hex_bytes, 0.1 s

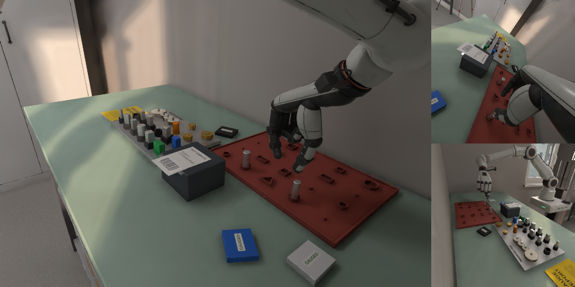R 165 284 488, 0 100 1, -50 -1 87, 21, tips 21 36 176, 21 96 178, 9 62 105, -14 57 93, -30 55 85. Base. Camera 394, 2 46 89, 100 -3 0

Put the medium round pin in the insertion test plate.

7CE79F81D7F38077ACD7A800800800800800800800800800800800800800800800800800800
